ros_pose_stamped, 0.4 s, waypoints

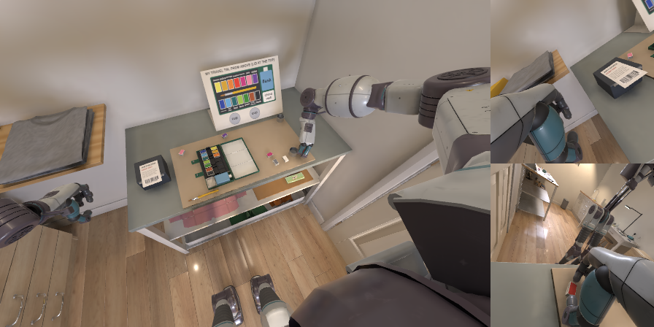R 538 -465 17, -2 1 -100, -84 54 3, 18, tips 24 31 133, 26 85 136, 9 55 93. L 483 441 112, -1 0 -100, -100 -8 1, 17, tips 24 -32 133, 26 -84 135, 8 -54 93. Camera 101 -22 732, 53 -17 -83, -31 -95 0
right_pose: {position: {x: 0.5381, y: -0.4654, z: 0.0165}, orientation: {x: 0.481, y: -0.877, z: -0.011, w: 0.006}}
right_gripper: {position: 0.0177}
right_thumb: {thumb_x: 0.0240, thumb_y: 0.0315, thumb_z: 0.1331}
right_index: {index_x: 0.0255, index_y: 0.0846, index_z: 0.1356}
right_middle: {middle_x: 0.0088, middle_y: 0.0547, middle_z: 0.0931}
left_pose: {position: {x: 0.4829, y: 0.4407, z: 0.1118}, orientation: {x: 0.735, y: -0.679, z: -0.002, w: 0.003}}
left_gripper: {position: 0.0169}
left_thumb: {thumb_x: 0.0243, thumb_y: -0.0320, thumb_z: 0.1329}
left_index: {index_x: 0.0257, index_y: -0.0840, index_z: 0.1349}
left_middle: {middle_x: 0.0084, middle_y: -0.0544, middle_z: 0.0929}

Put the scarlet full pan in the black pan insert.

right_pose: {position: {x: 0.5378, y: -0.4653, z: 0.0149}, orientation: {x: 0.485, y: -0.875, z: -0.008, w: 0.003}}
right_gripper: {position: 0.0179}
right_thumb: {thumb_x: 0.0240, thumb_y: 0.0325, thumb_z: 0.1331}
right_index: {index_x: 0.0255, index_y: 0.0836, index_z: 0.1351}
right_middle: {middle_x: 0.0089, middle_y: 0.0547, middle_z: 0.0924}
left_pose: {position: {x: 0.4828, y: 0.4406, z: 0.1118}, orientation: {x: 0.734, y: -0.679, z: -0.002, w: 0.003}}
left_gripper: {position: 0.0172}
left_thumb: {thumb_x: 0.0242, thumb_y: -0.0317, thumb_z: 0.1330}
left_index: {index_x: 0.0257, index_y: -0.0842, index_z: 0.1349}
left_middle: {middle_x: 0.0084, middle_y: -0.0544, middle_z: 0.0928}
